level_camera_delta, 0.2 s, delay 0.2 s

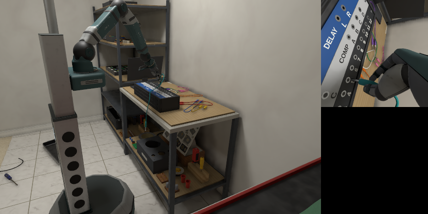R -1 376 1603, 53 84 -12, 8 9 99, 2, tips 17 34 124, 16 58 124, 7 45 62. Base. Camera 1339, 0 35 94, 100 0 0

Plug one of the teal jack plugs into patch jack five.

R503518500496496497498t499508498i501492497m500500500 B500500500
